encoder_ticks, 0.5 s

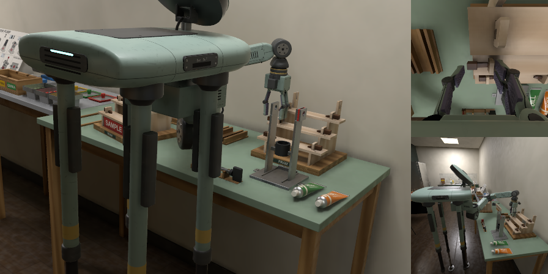R joints -53 107 72 97 70 105 -50, 708 12 156, 0 -1 -100, 0 -100 1, 62. Torso joints 617. Base. Camera -803 -829 594, 75 58 -31, 62 -78 6
1444,3261,2869,3154,2847,3239,1485,62,617,0,0,2048

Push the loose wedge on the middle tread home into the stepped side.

1460,3260,2881,3148,2854,3232,1479,21,617,0,0,2048
